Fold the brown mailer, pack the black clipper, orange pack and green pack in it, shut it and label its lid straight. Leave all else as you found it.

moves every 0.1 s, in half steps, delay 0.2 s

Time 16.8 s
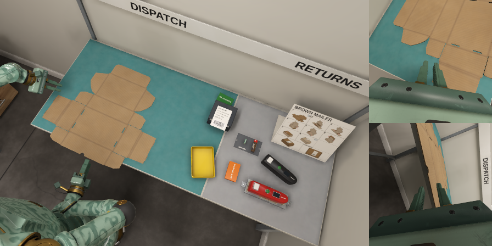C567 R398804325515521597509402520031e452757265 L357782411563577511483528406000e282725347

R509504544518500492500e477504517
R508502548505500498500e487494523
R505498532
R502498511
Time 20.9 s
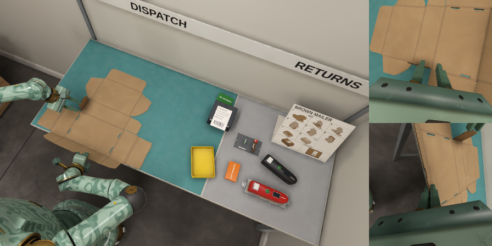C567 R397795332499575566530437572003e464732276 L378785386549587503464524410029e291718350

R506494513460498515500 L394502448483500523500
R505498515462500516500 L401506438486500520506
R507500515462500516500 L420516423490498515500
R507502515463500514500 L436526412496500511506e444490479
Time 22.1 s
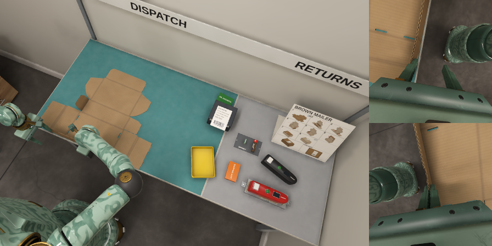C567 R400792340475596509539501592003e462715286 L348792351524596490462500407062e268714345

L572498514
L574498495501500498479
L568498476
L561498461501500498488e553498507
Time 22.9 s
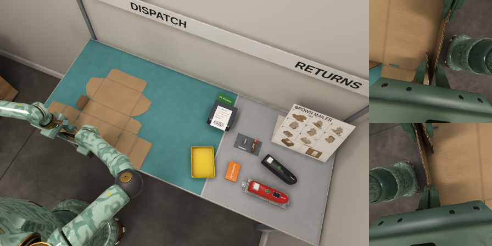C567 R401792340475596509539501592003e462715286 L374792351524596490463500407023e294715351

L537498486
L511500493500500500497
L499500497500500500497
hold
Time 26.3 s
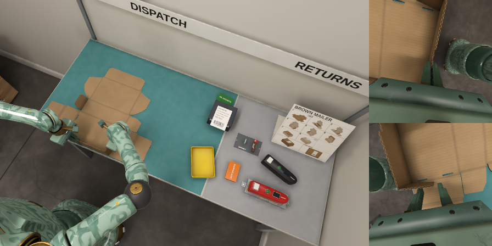C567 R429793347476596510538500593036e470715278 L384792346524597491463501407003e303716351

R432498477
R450488469504500501492
R489462483509500505500
R525442501512500509493 L500496496503502497500
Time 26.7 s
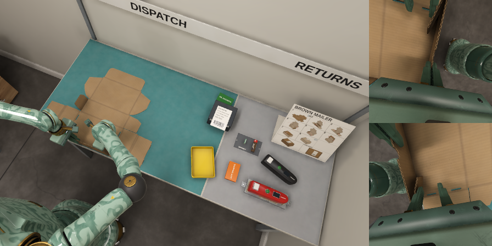C567 R415793345476597510538500593035e465716283 L384792346524597491463501407003e303716351

R546440513514502509500 L496488492515500493500
R554452520516502508495 L496482488528500489500
R561470525517504506500 L495478485531500486500
R568486529517506506496e521504467 L494478483531502486500
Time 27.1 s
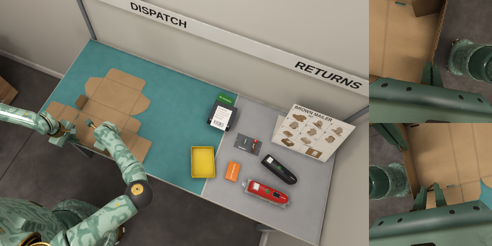C567 R420782346471594519539493592015e471712277 L384791345527596499463509408003e302715351

R571496533516508508500e517508470 L494478483530502488500
R571500533516508508497 L495478485531500486500
R571500533517508506500 L495480485531500486500
R571500533518508504500 L495482485533500487500
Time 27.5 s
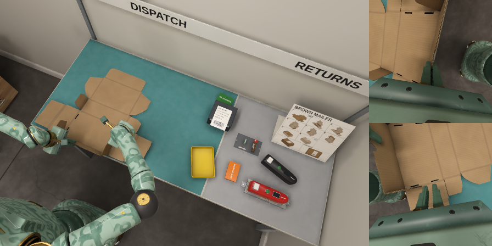C567 R434779352467589531543485589006e476712270 L382786342536591521465534413003e298714351

R571500533519508507500 L497484486533500487500
R571506533517506506494 L497486486533502487500
R569514532515506506500 L496486488533502487500e505528493
R563524532512506507500 L494486487533500487500e507532492
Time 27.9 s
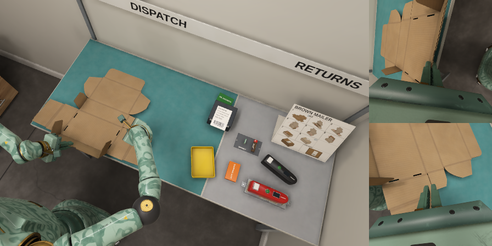C567 R449779360465583544549476584000e478717266 L381783339545579542470557424003e297718350

R557536530509506505500 L495486485531500486500
R542540524507506505500 L496486488528500487500
R521524512
hold
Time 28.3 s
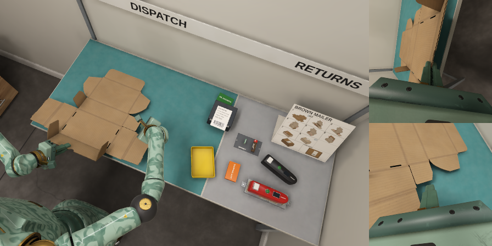C567 R462785366463577551553472580000e475723268 L381780337552563558476576439003e298726349

R500498500
hold
hold
R489540507
R475576514
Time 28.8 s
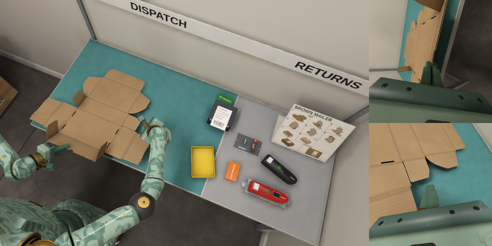C567 R464787367463577553554472579000e473726269 L380779336553560561477579443003e298728348

R457576523 L500500500503500499500
R450544524 L500502500
R462512516e483500517 L499520497
R481490506 L499542497
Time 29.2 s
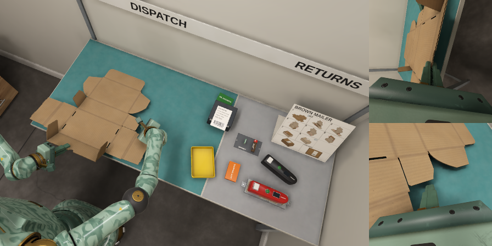C567 R458800371462576552554472579000e466733274 L380780336553559561477579443003e298728347

R488478504 L501552498
R481480506 L501554498500502500500
R471482510 L501554498e511518493
R465482515 L501550498497502501500e512512496
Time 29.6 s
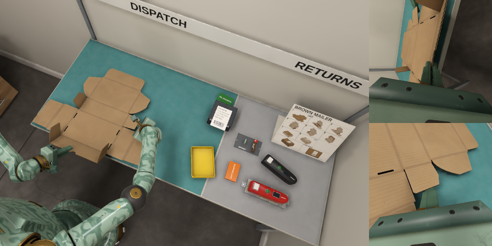C567 R453798373463577553554472579000e465732276 L380788336553559561478579443003e299732346

R458480516 L503528503487502506500e506486507
R450476520 L503504510474502512500e499456519
R443484522 L504490512467502513500e497440525
R440498523 L505490510467502513500e500440523
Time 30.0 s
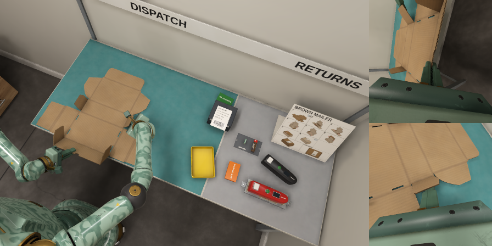C567 R446795376463577553554472579000e464730278 L381797337551564558476575438003e301734345

R445514522 L504490512467502513500
R450528520 L504490512467502513500
R458542516 L504492512467502513500
R465540513499498497500 L504494512469502514500
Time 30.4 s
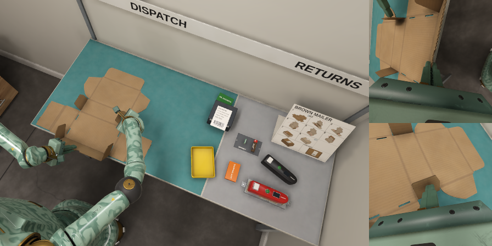C567 R434795381463577553554472579000e460729283 L382794339544581539469555422003e301722350

R484498509499494487500 L504498512469502514500
R500452504496490475500 L505500515469502514500
R515430501495488468500e522424517 L505502515468502516500
R519434501493488467500 L505504515468502516500
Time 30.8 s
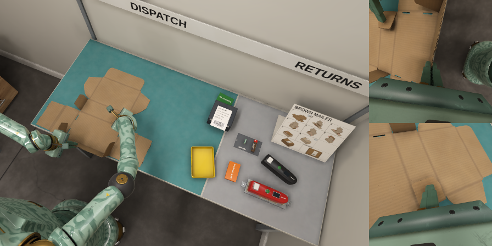C567 R428798383467579551550469581000e453732287 L383793342537591519465532412003e301712352

R526450505488494468500 L505506515467500515500
R533470508484500468500 L504506512469502514500
R539488510481506470500 L502506507482502508500
R541500511479510471500 L499508502494502504500
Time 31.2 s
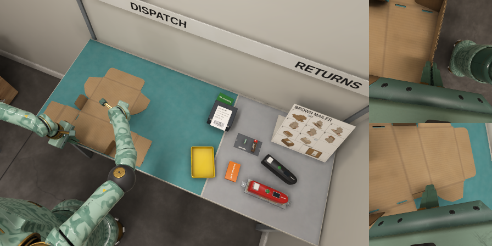C567 R433786384483588544537464586000e456718291 L384792345527596496463506407003e305706352

R543504512479510471500
R539506510480510473500 L499508497
R526504505489508483500
hold
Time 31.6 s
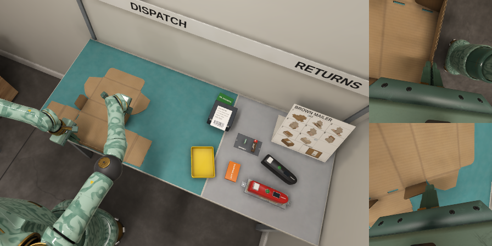C567 R442786386505595531535469588000e444715298 L384792346525596491463501407003e306707352

hold
hold
R493512491 L499510497
R486518480 L499512497
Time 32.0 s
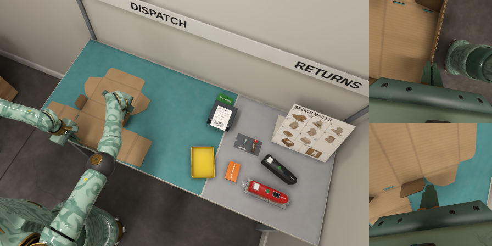C567 R444786387511595528536470588000e437715301 L384792346525596491463501407003e306707352

R486504469
R482486461
R479486454e549460482
R478490449e543464482
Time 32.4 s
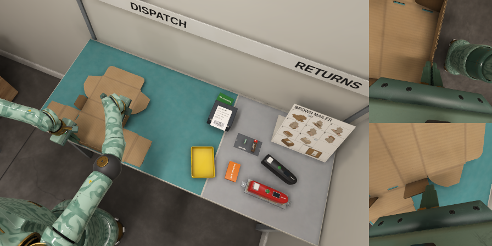C567 R442786383511595529536469588000e443714299 L384792346525596491463501407003e306707352

R477498447495500502500
R476506444
R478514445
R477522447
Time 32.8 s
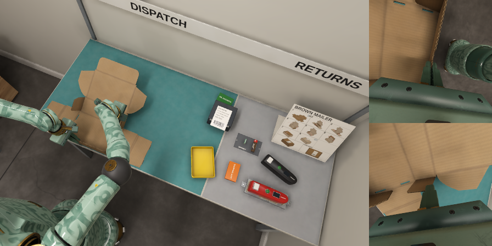C567 R438782374512595529536468588000e453706294 L384792346525596491463501407003e306707352

R480530450
R481534453
R483538455
R485538460495500502510
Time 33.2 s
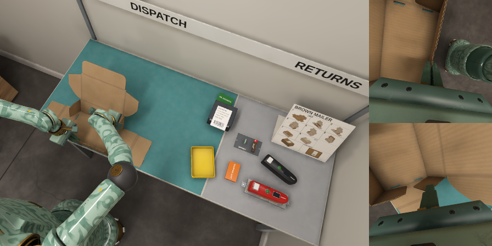C567 R433783363512595529536469588000e459703290 L384792346526596491463501407003e306707352

R490530471490500505508
R495518483485500507519
R498510489479500509500
R499506487478498509531
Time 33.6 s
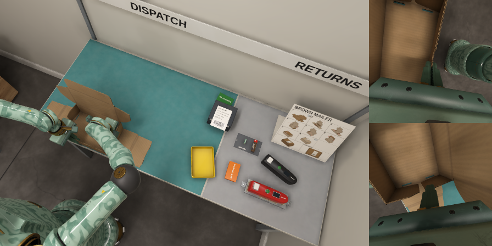C567 R430787355510596524537474589000e462704288 L384792346526596491463501407003e306707352

R497504486478498509500
R499504487480500508534
R498510489479500509500
R498512489480500508506
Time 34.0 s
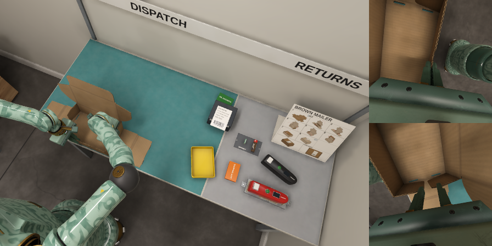C567 R429786352504599511538489592042e460704289 L384792346526596491463501407003e306707352

R501516492490500503500
R501524496503500499500
hold
hold
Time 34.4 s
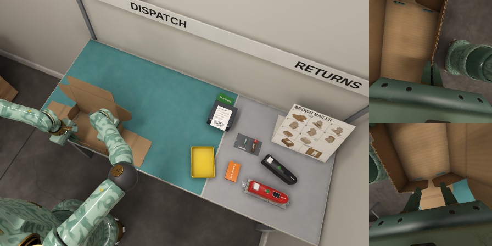C567 R429786351501600503538496593049e459704290 L384792346526596491463501407003e306707352

hold
R493522478e503498499 L491510479
R483520460e509492493 L483506460
R475520446 L477504447
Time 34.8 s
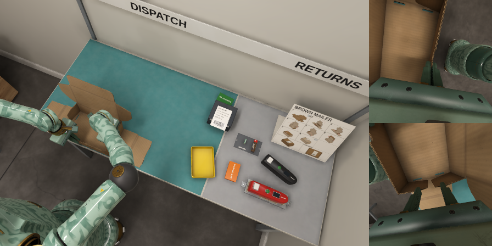C567 R429786351502600505538494592049e460704290 L384792346526596491463501407003e306707352

R474518450498500499505 L479502447
R472518471500500500500 L487502465
R470518493500500500514 L495502485497504501521
R470518506
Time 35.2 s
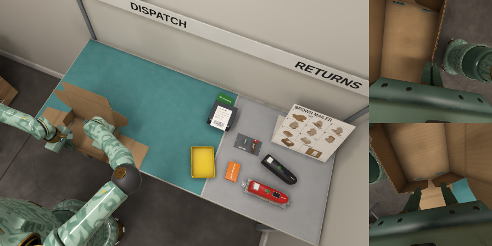C567 R425786343502600505538494592051e463701288 L381792337525596492464502407003e304706352

R473520509497500501515 L496496499
R477522511 L488462504
R480528508497500501508 L475432514501500503500
R490526505 L448448532512500502500
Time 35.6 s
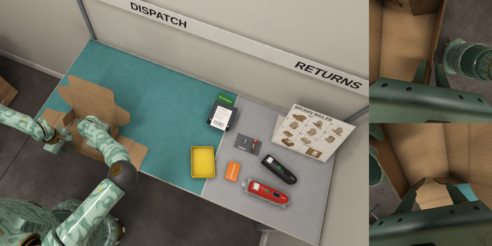C567 R419786345502600506538494592076e459700290 L380791336525596490462500407024e304706352

R498526499 L422482550525498503500e430466498
L408502560529498502497e419478494
L408504560532498501500
L413510551533498497500
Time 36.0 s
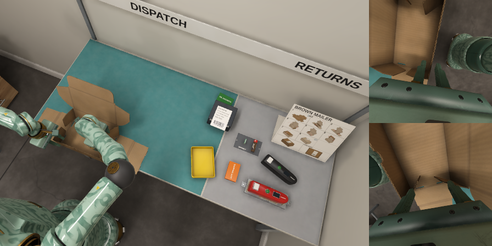C567 R417786346502600506537494593083e457701292 L367782343524597502463511408024e293697352

L423516540533500493491
L441526521531502486500
L458532504530504481496
L469536493529506479500
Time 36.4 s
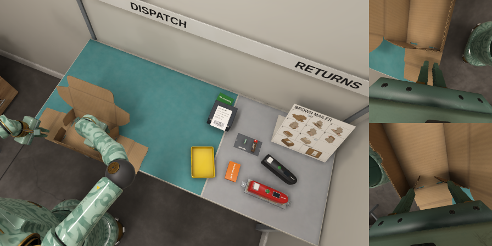C567 R417786346502600506537494593083e457701292 L350784352528593524465533413012e274698349

L474534490528508476494
L474534488528508476500
L476532489525506477500
L486520493516504485500
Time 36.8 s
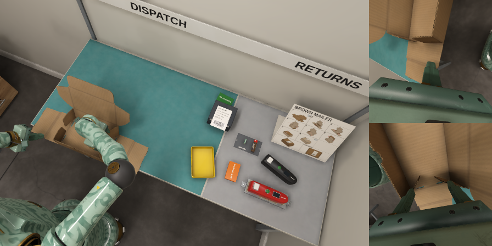C567 R417786346502600506537494593083e457701292 L343791351544580541468556423000e259711341

hold
hold
hold
hold
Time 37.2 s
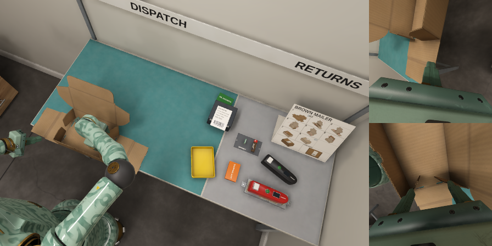C567 R417786346502600506537494593083e457701292 L340795349551572547472566430000e252718335

hold
hold
L503502503
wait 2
L502500501
hold
L499514502508500495500
R503524497 L494538504519500484500
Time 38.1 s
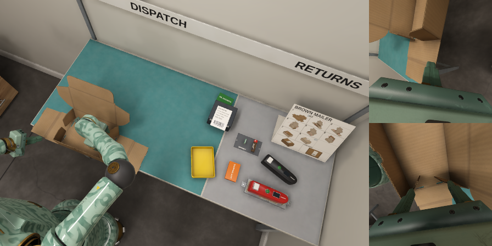C567 R417786346502600506537493593083e457701292 L340795349551572547472566430000e252718335

L490556505526500476500e493560472
L486560503529500474500e502566471
L498558506528500476500e515566478
L513554518522500480500
